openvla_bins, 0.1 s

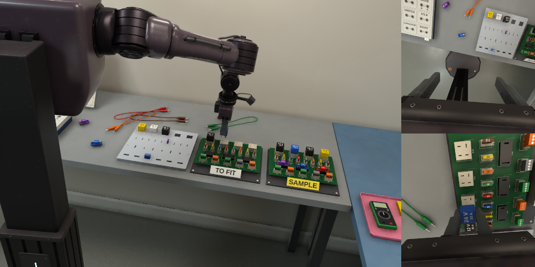R 92 -14 1475, -6 85 52, -18 50 -85, 27. L -332 -266 1176, -6 85 52, 100 8 -1, 110. Base. Camera 824, 6 -85 -52

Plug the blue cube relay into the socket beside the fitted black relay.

129 131 129 128 128 128 0 128 128 128 128 128 128 255 128 128 128
